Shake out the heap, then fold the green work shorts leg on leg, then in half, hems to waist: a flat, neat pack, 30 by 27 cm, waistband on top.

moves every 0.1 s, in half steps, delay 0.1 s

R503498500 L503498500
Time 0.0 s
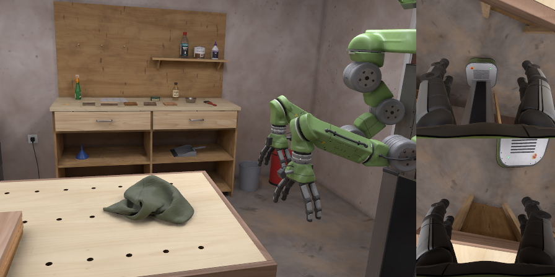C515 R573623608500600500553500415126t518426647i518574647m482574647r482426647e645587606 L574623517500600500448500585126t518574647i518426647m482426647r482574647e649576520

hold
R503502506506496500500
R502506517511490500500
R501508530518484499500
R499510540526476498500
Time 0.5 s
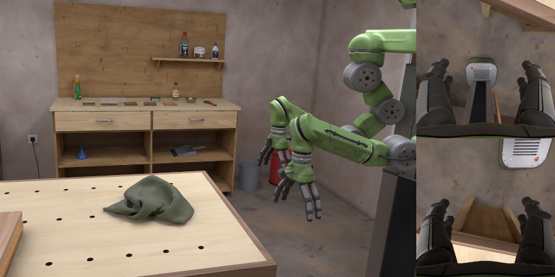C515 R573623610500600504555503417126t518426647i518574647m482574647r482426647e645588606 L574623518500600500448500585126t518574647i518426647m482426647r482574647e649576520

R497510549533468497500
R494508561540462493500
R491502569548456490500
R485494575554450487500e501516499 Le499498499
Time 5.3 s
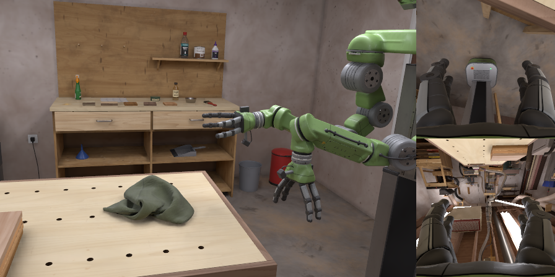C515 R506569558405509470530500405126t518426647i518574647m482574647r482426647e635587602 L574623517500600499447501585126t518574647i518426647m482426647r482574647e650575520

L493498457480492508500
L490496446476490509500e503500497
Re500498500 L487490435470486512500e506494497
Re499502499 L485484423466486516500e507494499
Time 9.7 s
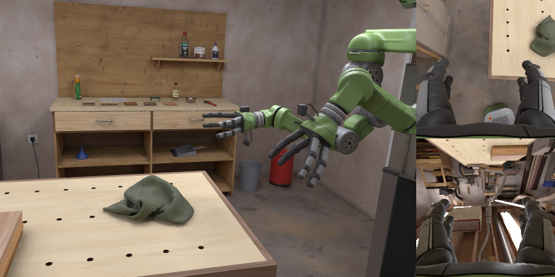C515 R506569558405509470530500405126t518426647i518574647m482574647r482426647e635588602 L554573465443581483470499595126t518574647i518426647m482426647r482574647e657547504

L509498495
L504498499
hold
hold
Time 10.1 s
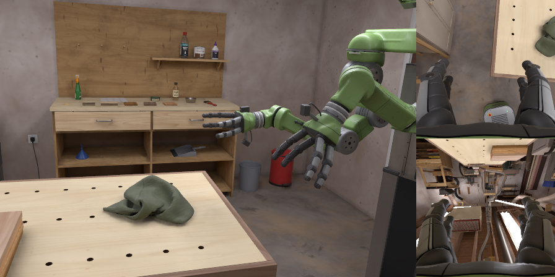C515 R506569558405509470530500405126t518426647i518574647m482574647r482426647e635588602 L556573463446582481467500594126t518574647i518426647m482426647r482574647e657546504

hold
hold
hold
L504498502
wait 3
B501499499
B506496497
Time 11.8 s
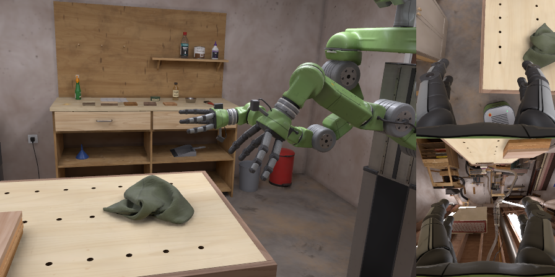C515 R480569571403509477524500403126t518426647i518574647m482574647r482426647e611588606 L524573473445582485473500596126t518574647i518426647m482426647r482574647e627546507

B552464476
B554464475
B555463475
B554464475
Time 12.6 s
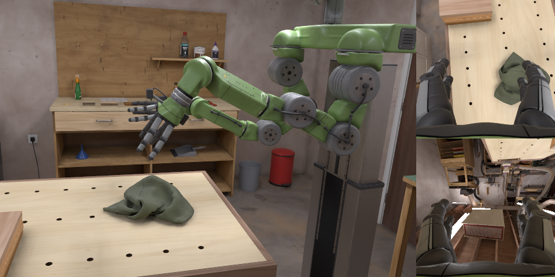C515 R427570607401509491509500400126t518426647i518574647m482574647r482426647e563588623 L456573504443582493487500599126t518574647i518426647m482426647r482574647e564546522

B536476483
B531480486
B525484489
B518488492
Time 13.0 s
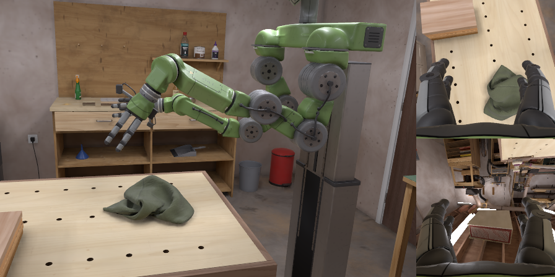C515 R410569622400509496504500400126t518426647i518574647m482574647r482426647e546588630 L434572517443582496493500600126t518574647i518426647m482426647r482574647e542547530

B510493495
hold
hold
hold
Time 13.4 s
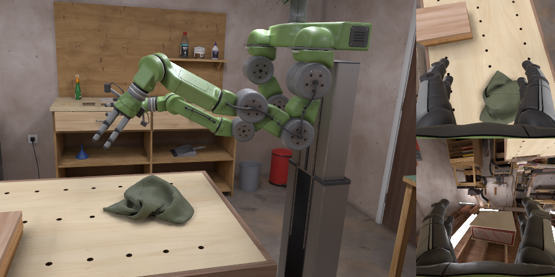C515 R404570627400509498502500400126t518426647i518574647m482574647r482426647e541588632 L426573522443582497494500600126t518574647i518426647m482426647r482574647e536547532

hold
hold
hold
hold
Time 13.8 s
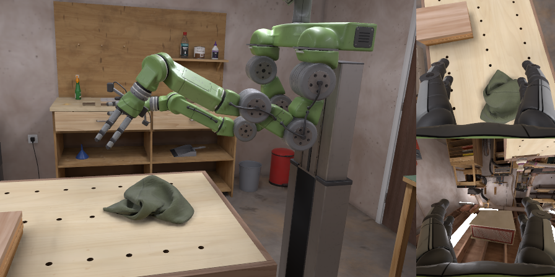C515 R406569626400508498502500400126t518426647i518574647m482574647r482426647e541588632 L428572521443582497494500600126t518574647i518426647m482426647r482574647e535547532

hold
hold
hold
R514502492500500494500
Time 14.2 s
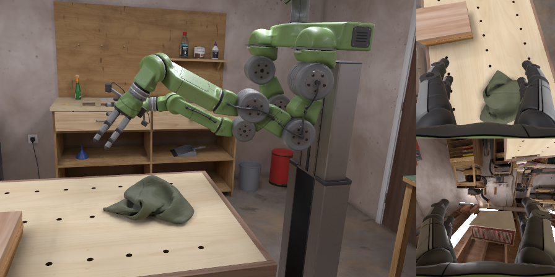C515 R405569626400509498502500400126t518426647i518574647m482574647r482426647e541588632 L427572521443582497494500600126t518574647i518426647m482426647r482574647e535547532

R526510486502498487500
R536516483503496483500
R544518477503496480500
R552520473502496476500
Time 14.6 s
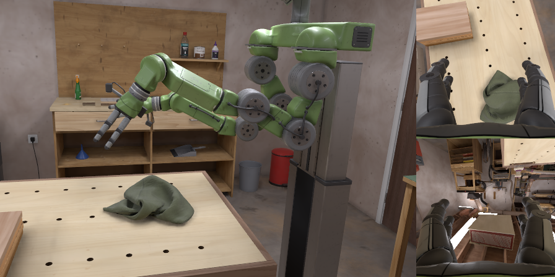C515 R410572624401516496504501400126t518426647i518574647m482574647r482426647e544587632 L427573521443582497494500600126t518574647i518426647m482426647r482574647e535547532

R554520470503496475500
R556522469505494473500
R554524470504494472500
R553524472504496472500
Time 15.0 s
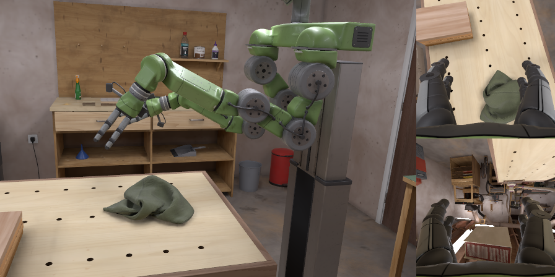C515 R421577618406534494507503400126t518426647i518574647m482574647r482426647e551585633 L427572521443582497494500600126t518574647i518426647m482426647r482574647e535547532

R554524470504496472500e508494503
R554524470504494472500e504500502
R554524470504494472500e497506500 Le497500500
R553522469504496472500e497498500
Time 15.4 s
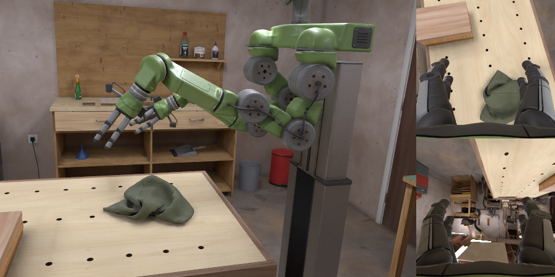C515 R433583612415553492511504401126t518426647i518574647m482574647r482426647e554583633 L427573521443582497494500600126t518574647i518426647m482426647r482574647e535547532

R553524469504496472500e496496498
R554526470504494472500e494498497
R554526470504494472500e492500497
R553524469504496472500e487496495
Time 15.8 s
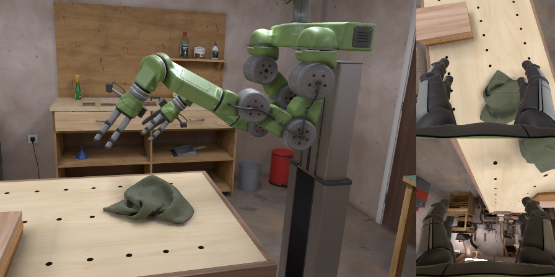C515 R445589605428569492515504401126t518426647i518574647m482574647r482426647e554583633 L427573521443582497494500600126t518574647i518426647m482426647r482574647e535547532

R553524469504496472500e487496495
R553526469504494472500e486498494
R553526469504494472500e486498494
R553526469504494472500e486496491
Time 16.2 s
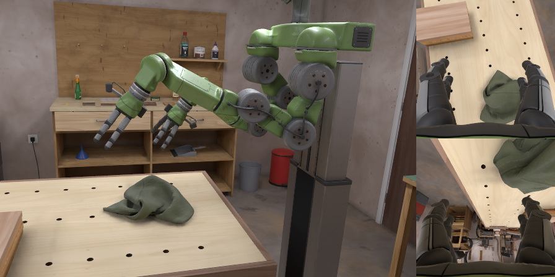C515 R458596598445583492520504402126t518426647i518574647m482574647r482426647e552583632 L427573521443582497494500600126t518574647i518426647m482426647r482574647e535547532

R554526470504496472500e485496490
R554528470504496472500e483498488
R552526470504494472500e483496488
R547524471502496473500
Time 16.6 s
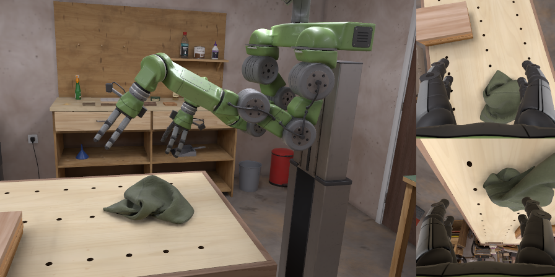C515 R468601593461592493523503403126t518426647i518574647m482574647r482426647e550582631 L427572521443582497494500600126t518574647i518426647m482426647r482574647e535547532

R542520474502496476500
R534516481502496482500e493490496
R524512488502498487500e492500494
R513506493
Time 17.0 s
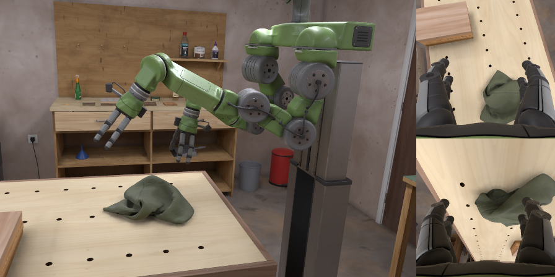C515 R477606587477597494527501404126t518426647i518574647m482574647r482426647e549580630 L427572521443582497494500600126t518574647i518426647m482426647r482574647e535547532

R506500497
hold
hold
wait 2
R501500501
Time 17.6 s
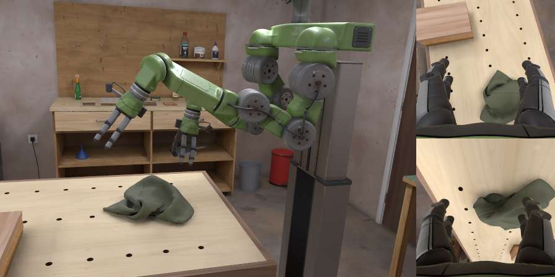C515 R479607587480598495527500404126t518426647i518574647m482574647r482426647e548580629 L427572521443582497494500600126t518574647i518426647m482426647r482574647e535547532

R500502500
R500500500
hold
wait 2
R496500498499504499500t500505500i500495500m500495500r500505500 L510496496500502503500
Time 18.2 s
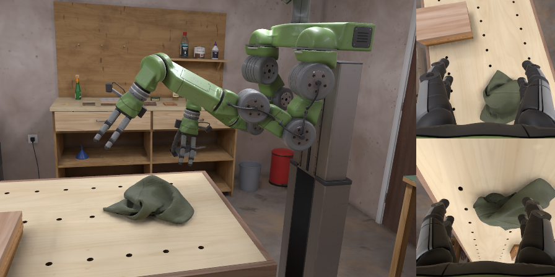C515 R479607587480598495527500404126t518426647i518574647m482574647r482426647e548580629 L427572521443582497494500600126t518574647i518426647m482426647r482574647e535547532

R487500498497510497500t500511500i500489500m500489500r500511500e493496496 L517494492501504504500e507532493
R480498497497516497500t500511500i500489500m500489500r500511500 L527492488503506506500
R475498494497520497500t500509500i500489500m500489500r500511500e471506484 L532490484501508507500e510520493
R472498494496524498500t500507500i500489500m500489500r500511500 L536488483501508510500e526532492
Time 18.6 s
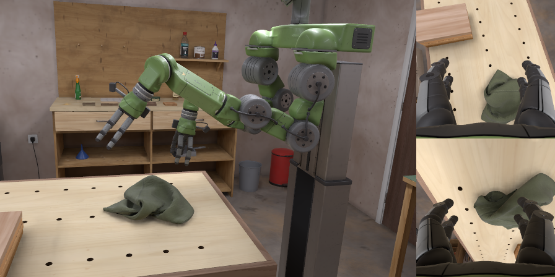C515 R476607586481598495520499402112t518436647i518564647m482564647r482436647e546579628 L430572520441580499497499600126t518574647i518426647m482426647r482574647e537552531

R470500495496524498500t500505500i500496500m500496500r500504500e483500491 L537490481501508510500e526542489
R472502496494524497500t500505500i500496500m500496500r500504500e473492487 L539490483503510509500
R470500495496524496500t500499500i500494500m500494500r500506500 L537486481503510509500
R473500495497526497500t500512501i500474499m500474499r500526499 L537488481503510509500
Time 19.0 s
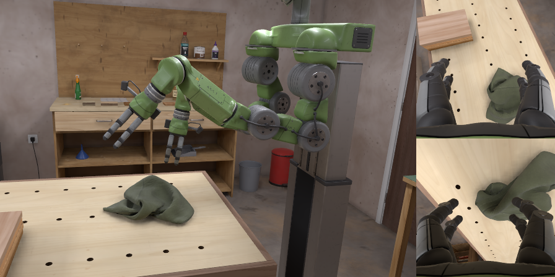C515 R469607585482598495503495400096t518444647i518556647m482556647r482444647e540579625 L437569516435576504504498600126t518574647i518426647m482426647r482574647e544559529

R476500495496526498500t500501500i500499500m500499500r500501500 L537490481503508509500
R478502494494524497500t500508500i500494500m500494500r500506500 L537488481503508509500
R479502495494524497500t500497499i500512500m500512500r500488500 L537488481501510510500
R480502497496524498500i500508499m500508499r500492499 L537488481501510510500
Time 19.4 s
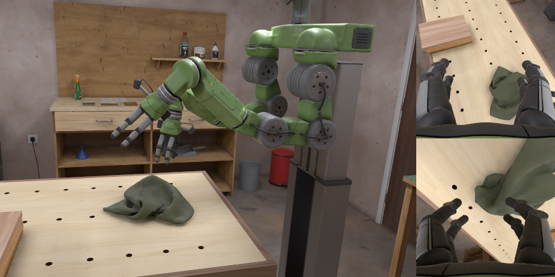C515 R463608583485599495484493402080t518449648i518545647m482545647r482455647e535576622 L445566512430571510510497599126t518574647i518426647m482426647r482574647e549564527

R482502498496524498500 L537488481503510509500
R484502498494524497500 L536488483503510509500
R486502497494526497500 L536490483503508509500
R489502497497526497500 L537490481503508509500
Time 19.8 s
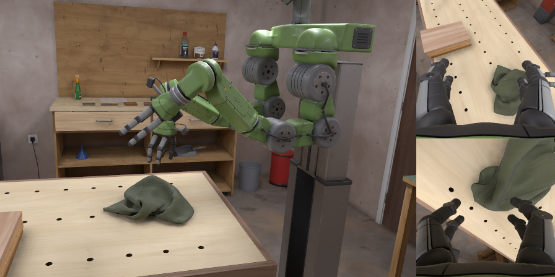C515 R459609582486599494466490407089t518447647i518553647m482553647r482447647e531575621 L452564508426566516518497598126t518574647i518426647m482426647r482574647e555568526

R490504498497524497500 L537488481501510510500
R490504496497524497500 L537488481501510510500
R492506497497524497500 L537488481503510509500
R492506497499524496500 L536488483503510509500
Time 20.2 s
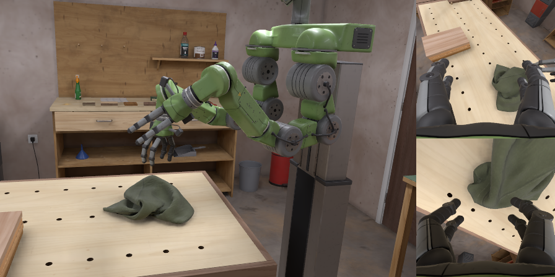C515 R456610581488599495448489415090t518447647i518553646m482553646r482447646e528573619 L460562504423560522525497597126t518574647i518426647m482426647r482574647e560570525

R493508498497524494500 L536488483503508509500
R494510497497524494500 L537488484501508510500
R496512498499526496500 L537488484501510510500
R496514498499526496500 L537490481503510509500
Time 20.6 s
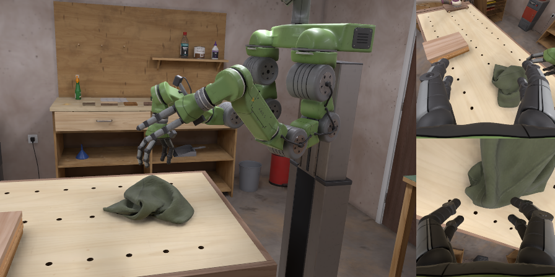C515 R454612581491600495433491426090t518447647i518553646m482553646r482447646e525571618 L468559500420554528531497595126t518574647i518426647m482426647r482574647e564571524

R497518500499522496500 L537488481503510509500
R499526501500516494500 L536488483503510509500
R501536501503512494500 L536488483501510510500
R501550501504506493500 L533490485503508509500
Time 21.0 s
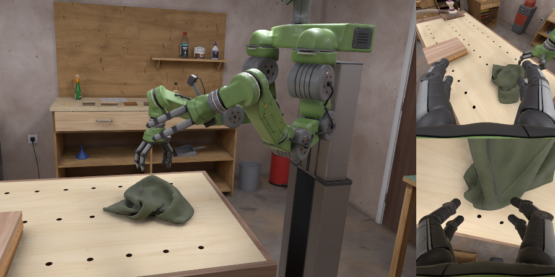C515 R454616580495600496422494438090t518447647i518553646m482553646r482447646e524571617 L475556496419548534538498592126t518574647i518426647m482426647r482574647e566572522

R500556500503502494500 L529492487501508507500
R501550501503500497500 L521494491500506506500
R501538501503500497500 L517494495501504504500
R501520501 L511496497
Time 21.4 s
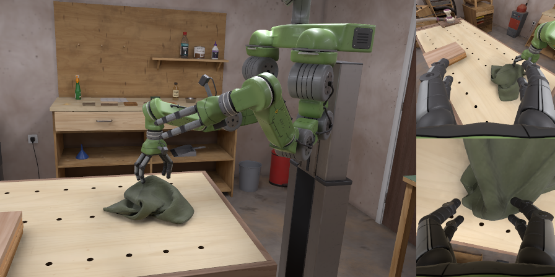C515 R453627580499600500420499441090t518447647i518553646m482553646r482447646e522574616 L481555493419543539543500590126t518574647i518426647m482426647r482574647e568572520

hold
hold
L501498504
hold
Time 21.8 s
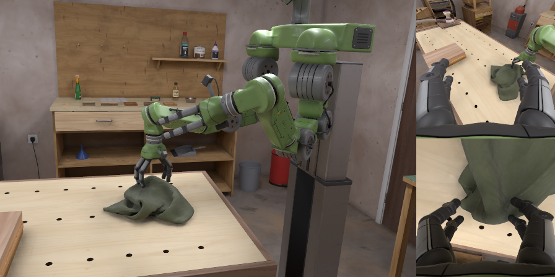C515 R453630580500600500420500441090t518447647i518553646m482553646r482447646e521575616 L482554492419542540544500590126t518574647i518426647m482426647r482574647e568572520

hold
L501498504
R501498504
hold
hold
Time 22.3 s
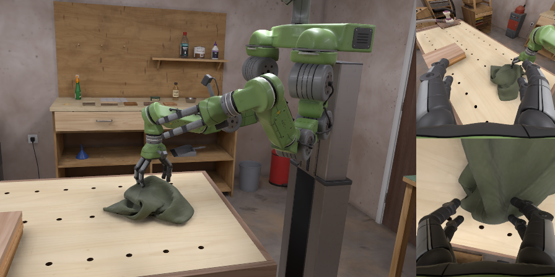C515 R453630580500600500420500441090t518447647i518553646m482553646r482447646e522575616 L482554492419542540544500590126t518574647i518426647m482426647r482574647e568572520

hold
R503500500t500507500i500495500m500495500r500505500
R504502502
R503504503i500495500m500495500r500505500
R503504503t500501500i500495500m500495500r500505500
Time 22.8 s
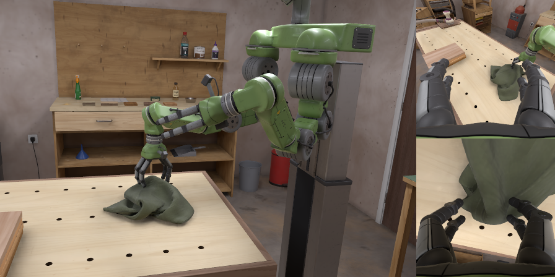C515 R454630580500600500420500441080t518453647i518549646m482549646r482451646e522575616 L482554492419542540544500590126t518574647i518426647m482426647r482574647e568572520

R503504503i500495500m500495500r500505500
R503504503t500501500i500495500m500495500r500505500
R503504503t500502500i500495500m500495500r500505500
R503502503t500503500i500495500m500495500r500505500
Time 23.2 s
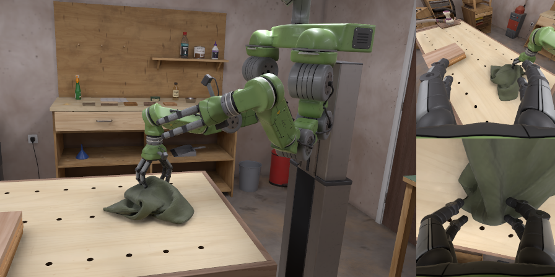C515 R454631581500600500420500441074t518454647i518544646m482544646r482456646e522576616 L482554492419542540544500590126t518574647i518426647m482426647r482574647e568572520

Rt500504500i500495500m500495500r500505500
Rt500504500i500495500m500495500r500505500
Rt500505500i500495500m500495500r500505500
Rt500505500i500495500m500495500r500505500
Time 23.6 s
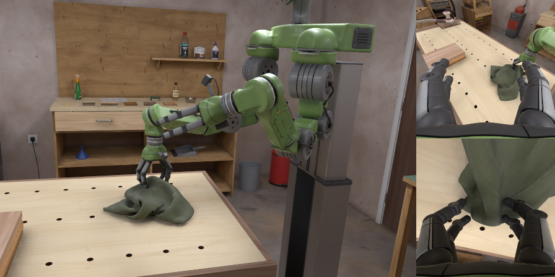C515 R454632581500600500420500441064t518459647i518539646m482539646r482462646e522576617 L482554492419542540544500590126t518574647i518426647m482426647r482574647e568572520

Rt500505500i500495500m500495500r500505500
Rt500505500i500495500m500495500r500505500
Rt500505500i500495500m500495500r500505500
Rt500505500i500495500m500495500r500505500
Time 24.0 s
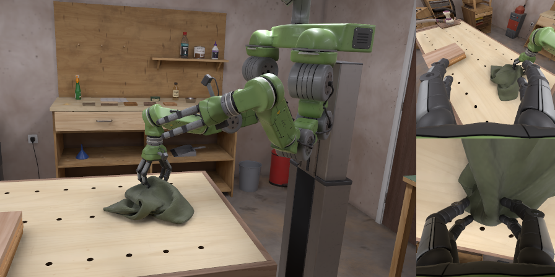C515 R454632581500600500420500441053t518465647i518534647m482534647r482468647e522576617 L482554492419542540544500590126t518574647i518426647m482426647r482574647e568572520

Rt500505500i500495500m500495500r500505500
Rt500505500i500495500m500495500r500505500
Rt500505500i500495500m500495500r500505500
Rt500506500i500495500m500495500r500505500
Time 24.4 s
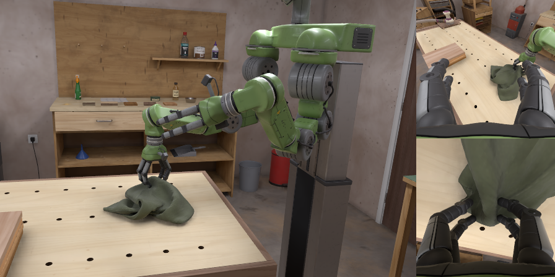C515 R454632581500600500420500441041t518471647i518528647m482529647r482473647e522576617 L482554492419542540544500590126t518574647i518426647m482426647r482574647e568572520

Rt500506500i500495500m500495500r500505500
Rt500506500i500495500m500495500r500505500
Rt500506500i500495500m500495500r500505500
Rt500506500i500495500m500494500r500505500
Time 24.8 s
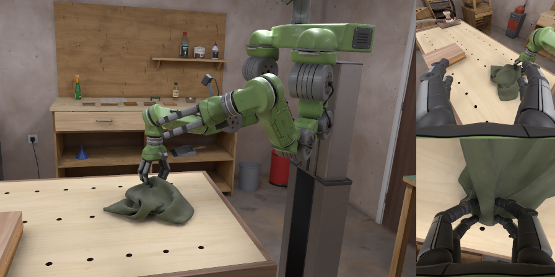C515 R454632581500600500420500441029t518479647i518524647m482524647r482479647e522576617 L482554492419542540544500590126t518574647i518426647m482426647r482574647e568572520

Rt500506500i500494500m500494500r500505500
Rt500506500i500494500m500494500r500505500
Rt500506500i500494500m500494500r500505500
Rt500505500i500494500m500494500r500506500
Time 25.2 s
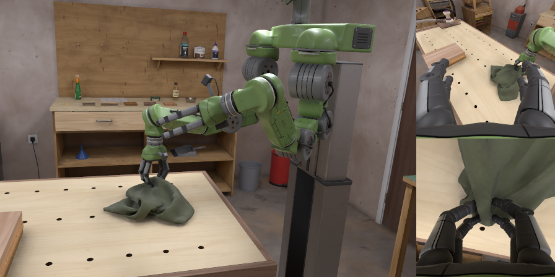C515 R454632581500600500420500441016t518486647i518518647m482519647r482484647e522576617 L482554492419542540544500590126t518574647i518426647m482426647r482574647e568572520

Rt500505500i500493500m500493500r500506500
Rt500505499i500493499m500493499r500506499
Rt500506500i500493499m500493499r500507499
Rt500506500i500492499m500493499r500507499
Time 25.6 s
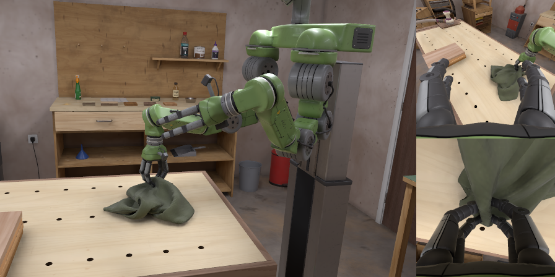C515 R454632581500600500420500441005t518492647i518513648m482513647r482489647e522576617 L482554492419542540544500590126t518574647i518426647m482426647r482574647e568572520

Rm500493499
Rt500505499i500496498m500493499r500507499
Rt500503499m500492499r500508499
Rm500497498
Rt500516492i500476489m500478489r500522489
Rt500528482i500459475m500461474r500538473
Rt500536473i500449460m500450459r500547458
